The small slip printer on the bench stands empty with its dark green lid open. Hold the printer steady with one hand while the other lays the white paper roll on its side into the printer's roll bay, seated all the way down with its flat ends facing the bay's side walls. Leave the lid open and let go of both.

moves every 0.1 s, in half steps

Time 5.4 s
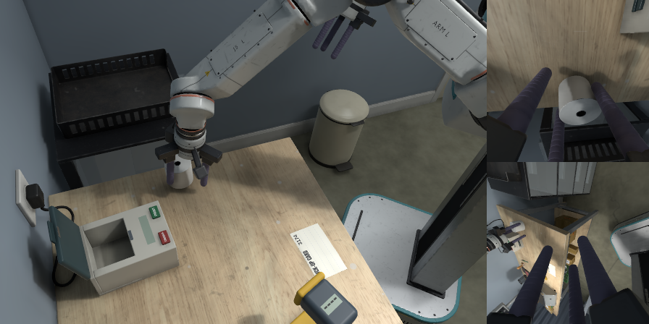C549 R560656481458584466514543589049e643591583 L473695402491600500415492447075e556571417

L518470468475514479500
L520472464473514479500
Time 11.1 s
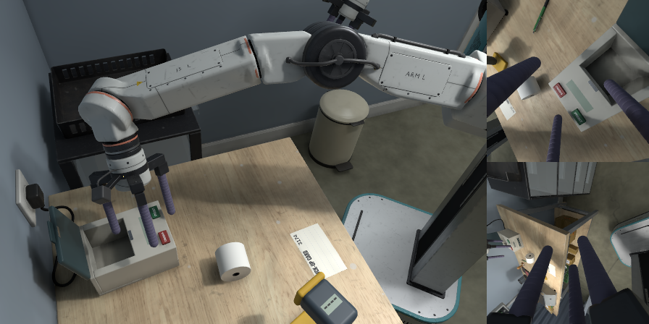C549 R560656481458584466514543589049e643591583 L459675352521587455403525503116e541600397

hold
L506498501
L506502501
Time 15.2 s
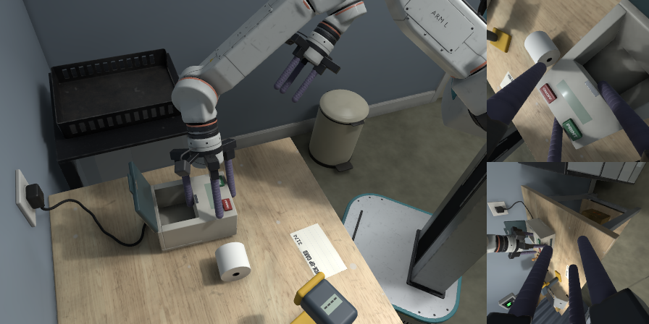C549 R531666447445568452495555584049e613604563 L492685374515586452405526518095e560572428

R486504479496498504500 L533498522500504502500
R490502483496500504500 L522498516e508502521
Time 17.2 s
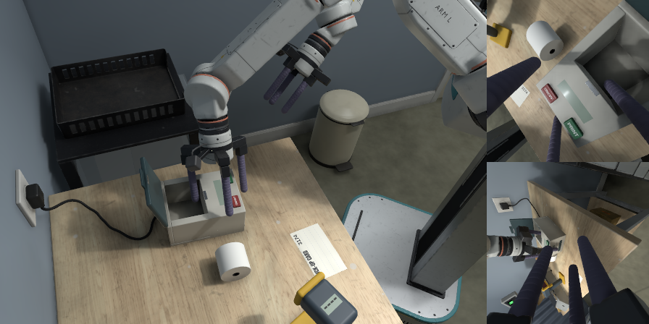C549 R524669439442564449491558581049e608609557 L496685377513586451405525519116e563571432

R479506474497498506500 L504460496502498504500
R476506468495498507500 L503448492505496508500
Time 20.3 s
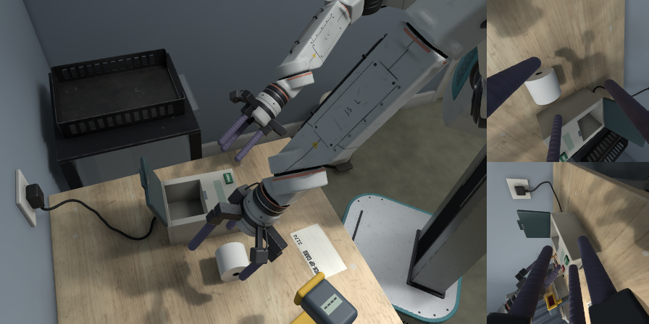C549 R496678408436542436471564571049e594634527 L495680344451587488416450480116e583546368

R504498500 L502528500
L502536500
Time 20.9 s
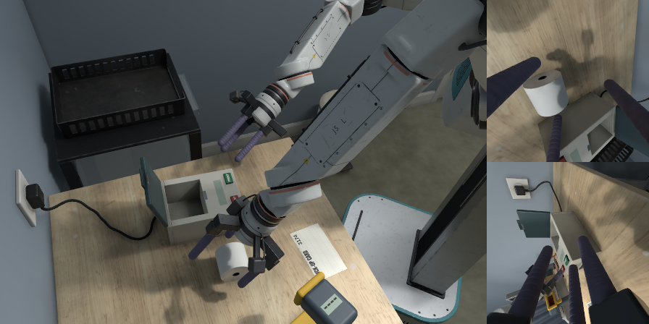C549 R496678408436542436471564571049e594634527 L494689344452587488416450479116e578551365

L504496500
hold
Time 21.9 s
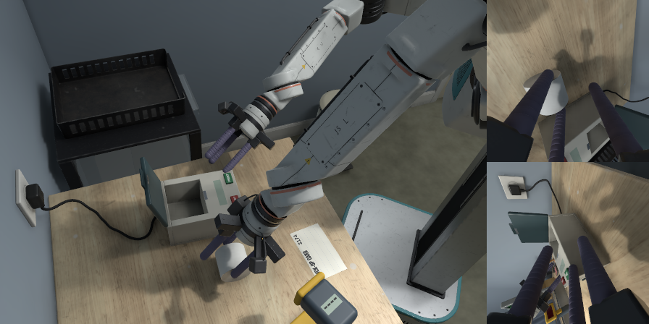C549 R488682400436543437472564571049e592634514 L495688344451587488416450479067e579550365

R495518492 L499472508
R500514500 L500450514498500504500
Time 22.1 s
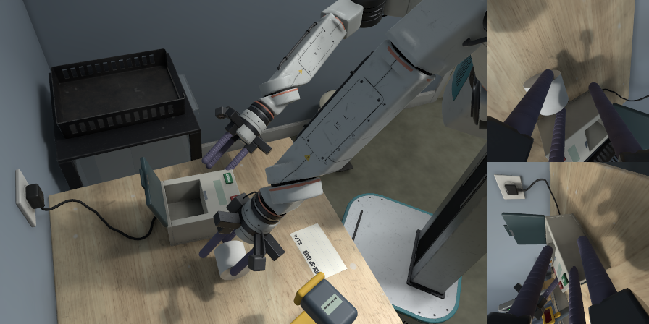C549 R487685399436543437472564572049e592635512 L494686344451586488416450479067e580549366

R504512502 L498430522499500506500
R506508501 L496420535499500508500
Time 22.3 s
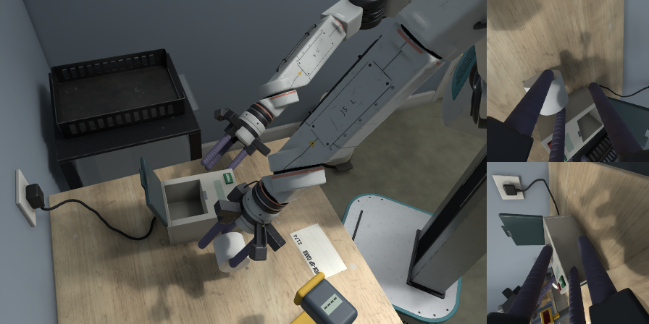C549 R487686399435542436472564571050e592636512 L494679347449585487417448479067e584545370

R506508501 L489422548497500510500
L481436565496500515500
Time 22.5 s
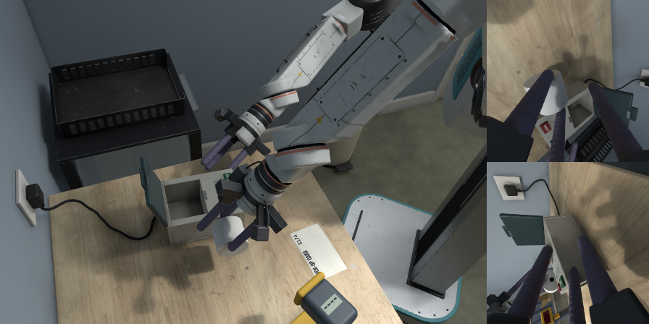C549 R487686399435542436472564571050e592636511 L493670352446583487420444480067e588541376

L477450577494500519500
R506508501 L473464586494500521500
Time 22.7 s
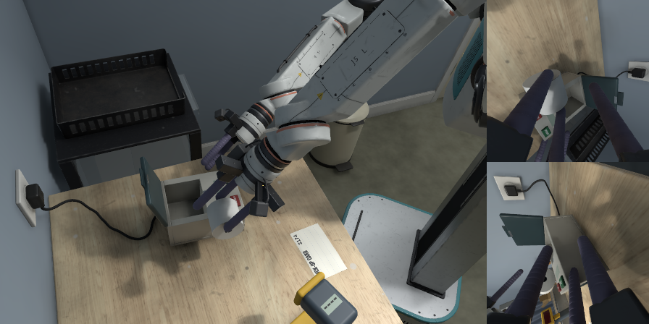C549 R487686399435541436472565571050e592637512 L490665359441579483424438482068e589538385

L465472597500500522500e495500543
R506508501 L454484574500498520500e479512529
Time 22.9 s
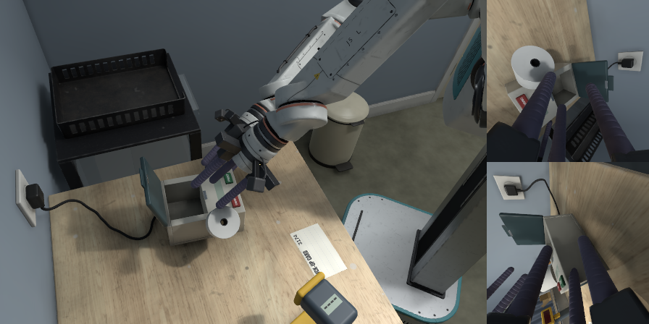C549 R487686399435541436472565571051e592637511 L486662370434573482429432482058e589538392

L447490546500500516500e467518526
L446498522499502510500e461522514
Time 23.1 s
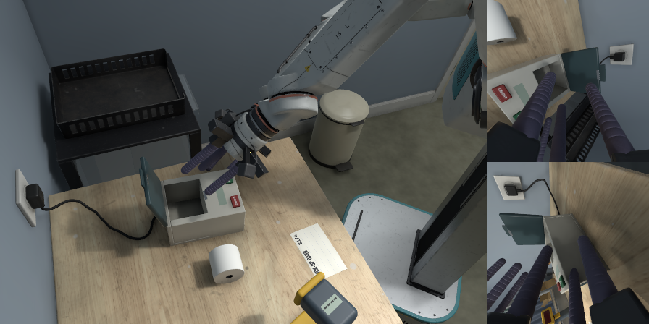C549 R487686399435541436472565571050e592637511 L480661375430569481433428482058e586540396

L450502506
L464504498500500502500
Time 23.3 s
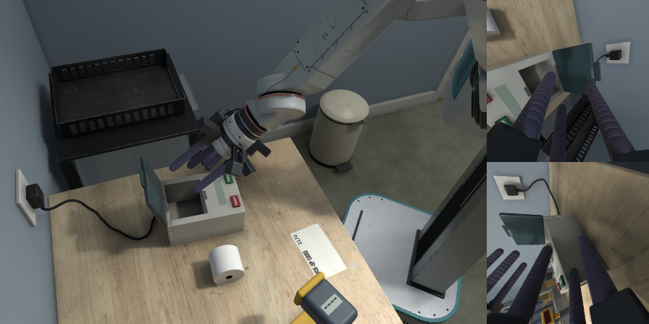C549 R487686399435541436472565571050e592637511 L474661376429568481434427483058e582542397

L479504496
L494500497
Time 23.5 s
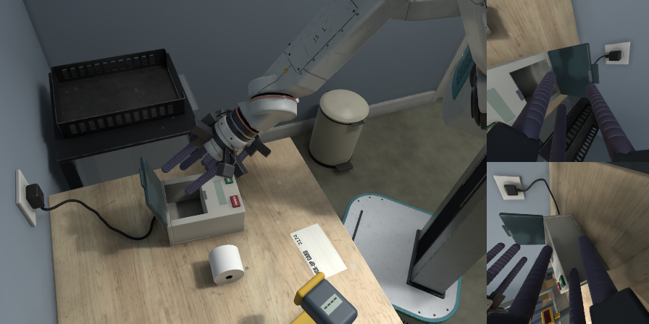C549 R487686399435541436472565571050e592637512 L471662375429568481434427483058e580543397

R506508503
L502496500
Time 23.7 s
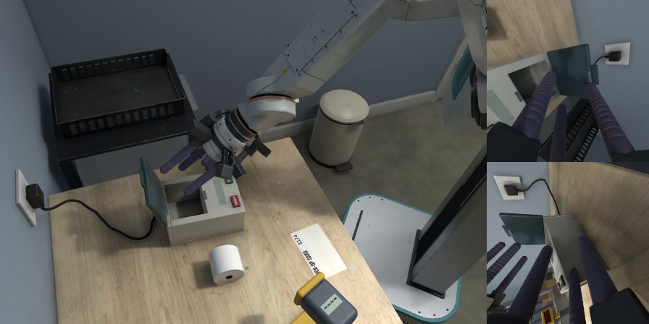C549 R487686399435541436472565571050e592637511 L471662375429568482434426483058e580543396

hold
L502498502
hold
L502498502
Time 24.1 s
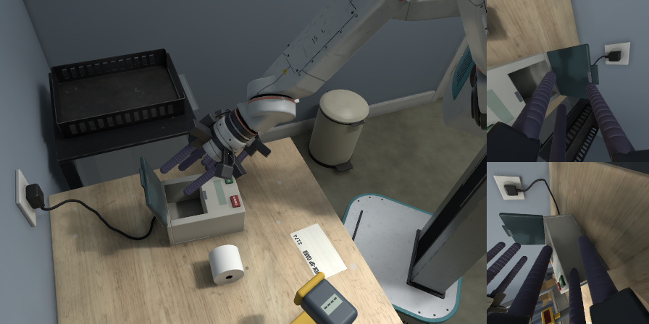C549 R487686399435541436472565571050e592637511 L471662375429568482435426483058e580543396

hold
L502498502
L502498502
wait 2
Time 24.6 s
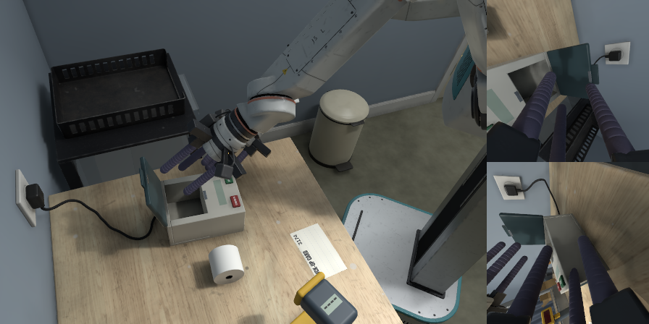C549 R487686399435541436472565571050e592637511 L471662375429568482435426483058e580544396

L509500491502500498540
L520502478501500494540
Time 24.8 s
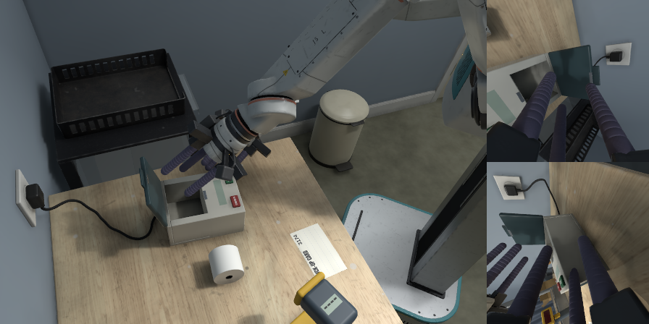C549 R487686399435541436472565571051e592637511 L472663374430569482434427482058e580543395

R506508501 L532506460503502490540
L542510447504502485540
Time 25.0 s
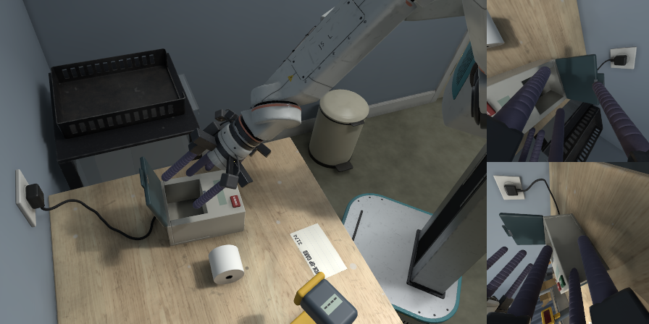C549 R487686399435541436472565571050e592637511 L476664369433572483430431482093e581543392

L552514430504500481537
L559518421504500479500
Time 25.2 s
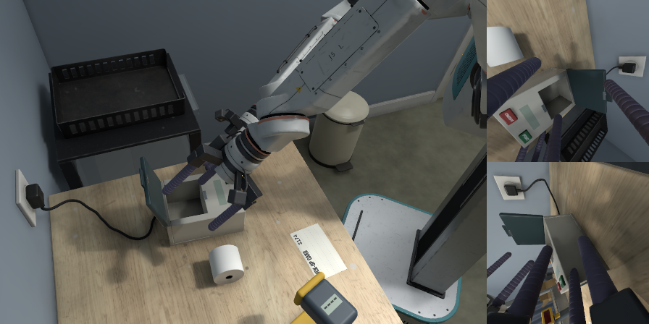C549 R487686399435541436472565571050e592637511 L482666361438577484425436481116e584542386

L556528421506502479500
L546538426506502481500
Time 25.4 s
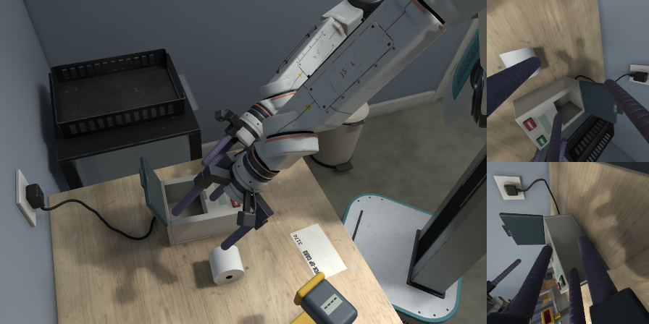C549 R487686399435541436472565571050e592637511 L487669352444582487421443481116e586542378

L533542440504500483500
L521542455501500488500
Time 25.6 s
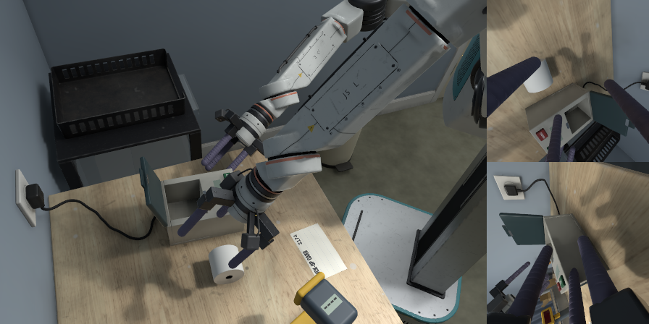C549 R487686399435541436472565571050e592637512 L490674346449585488417447480116e585544372

L511534473499500492500
L506526483
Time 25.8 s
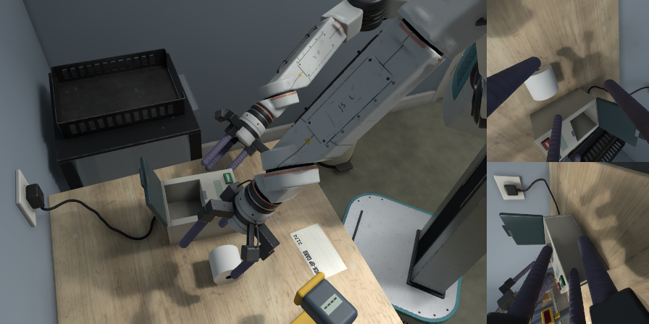C549 R487686399435541436472565571050e592637512 L491678343451586488416449480116e583546369

L503512492
L502502498500500500500
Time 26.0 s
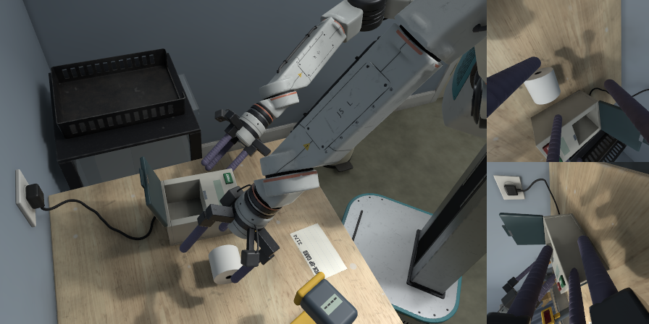C549 R487686399435541436472565571050e592637512 L491679343451586488416450480116e582547368

hold
L502498502
hold
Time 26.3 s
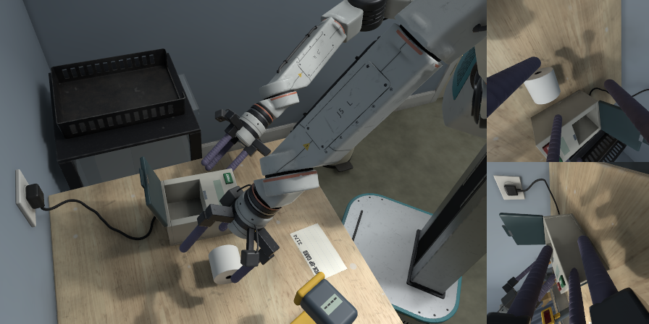C549 R487686399435541436472565571050e592637512 L491679343451586488416450480116e582547368

L502506500
L502516500
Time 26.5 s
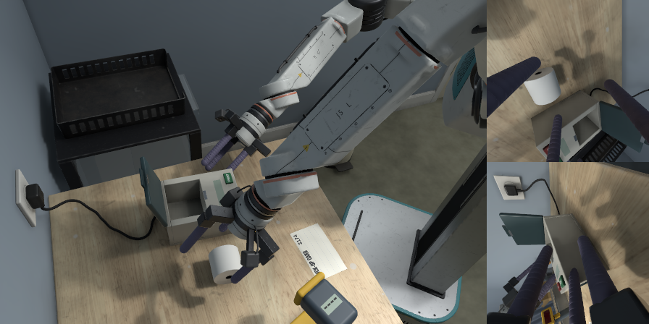C549 R487686399435541436472565571050e592637511 L491681343451586488416450480116e581547367

L502528500
L502536500500498500500
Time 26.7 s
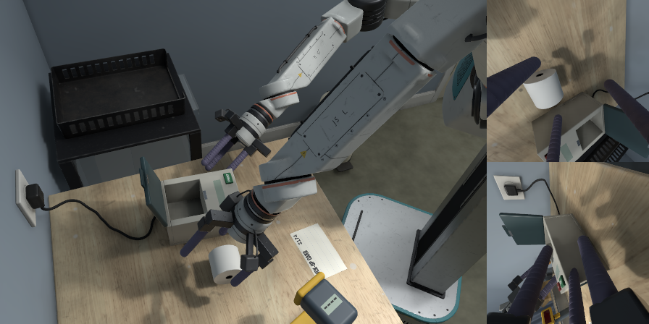C549 R487686399435541436472565571050e592637512 L491684342451587488416450480116e580549366

L502532502
L502520502
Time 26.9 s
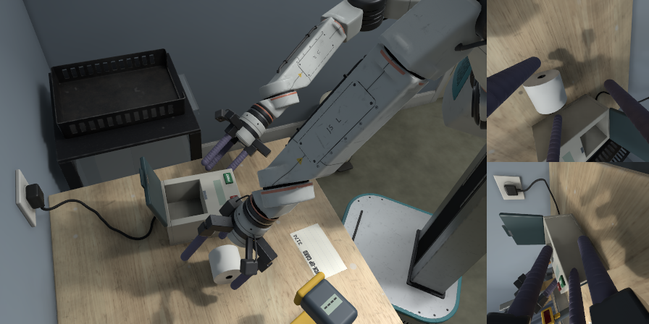C549 R487686399435541436472565571050e592637512 L491688343451587488416450479116e577551365

L504508500
hold
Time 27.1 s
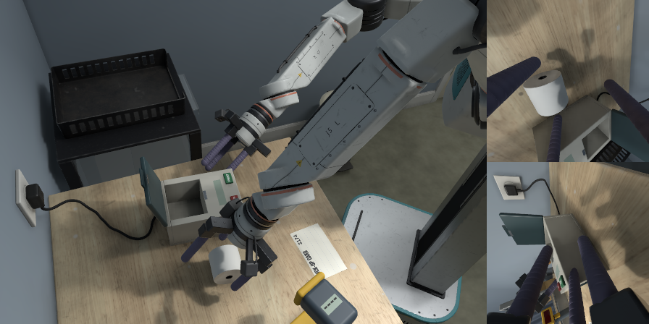C549 R487686399435541436472565571050e592637512 L491689342451587488416450479116e577552365

hold
hold
L500498502500500500460
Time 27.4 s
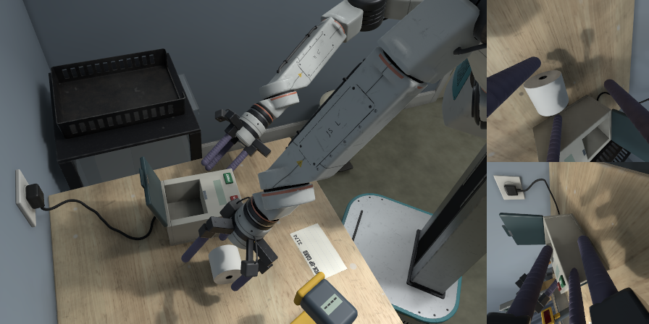C549 R487686399435541436472565571050e592637512 L491689342451587488416450479116e577552364

L500498504500500500460
L500496504500500500460
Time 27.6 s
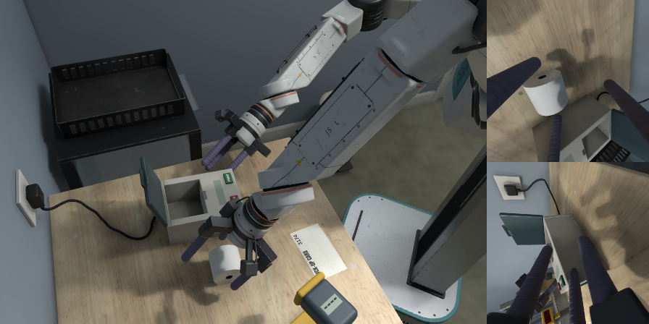C549 R487686399435541436472565571050e592637512 L491689343451587488416450479107e577552365

hold
L502496502500500500464
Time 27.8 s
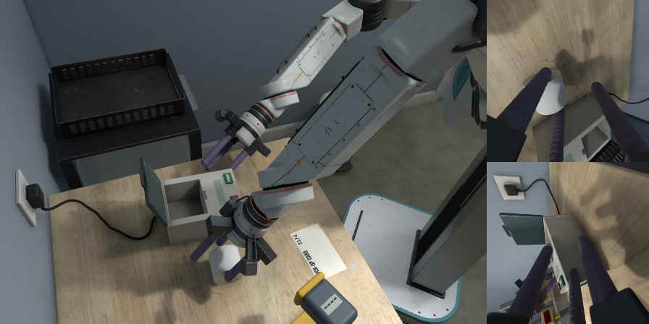C549 R487686399435541436472565571050e592637512 L491688343451587488416450479071e577552365

L502498504
L500498504
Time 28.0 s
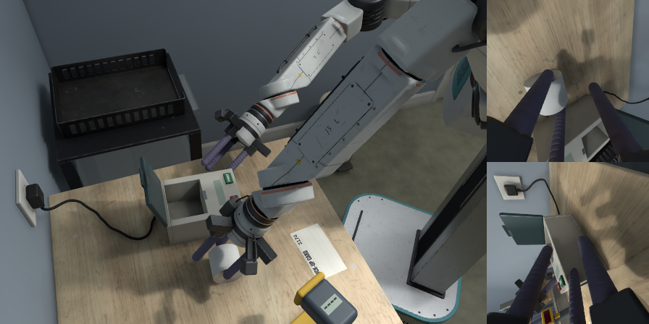C549 R487686399435541436472565571050e592637512 L491688343451587488416450479067e577552365

L500496504
L500496504
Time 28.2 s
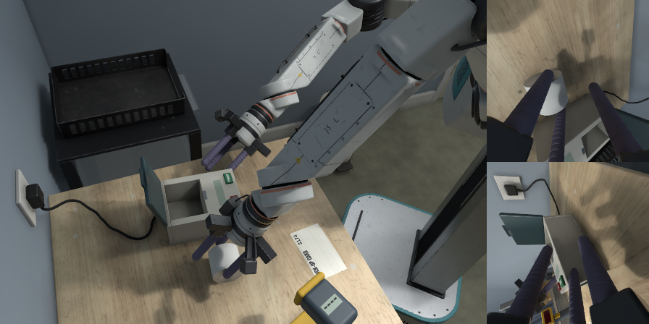C549 R487686399435541436472565571050e592637512 L491688344452587488416450479067e576552366

L500494504
L502484504
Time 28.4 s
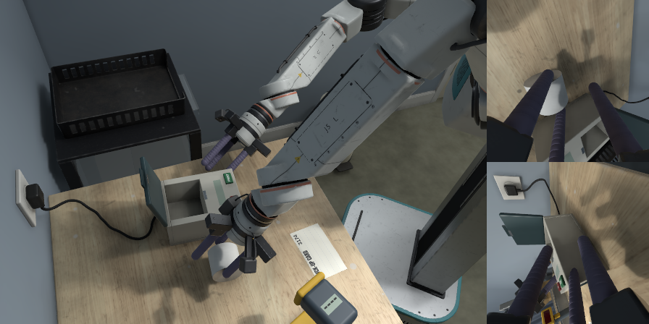C549 R487686399435541436472565571050e592637512 L491688344451587488416450479067e576552366

L502470504500500502500
L501448508500500504500
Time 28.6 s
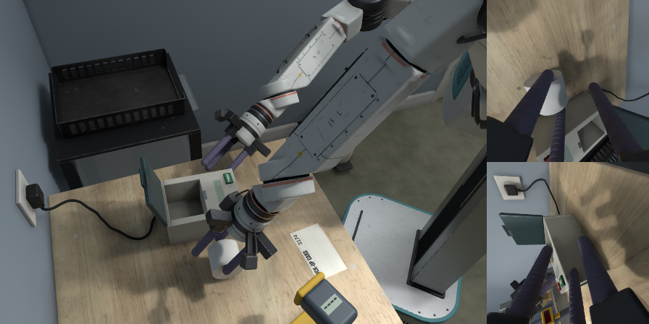C549 R487686399435541436472565571050e592637512 L491684344450586488417449479067e578550367

L500432514498500504500
L497424530497500508500
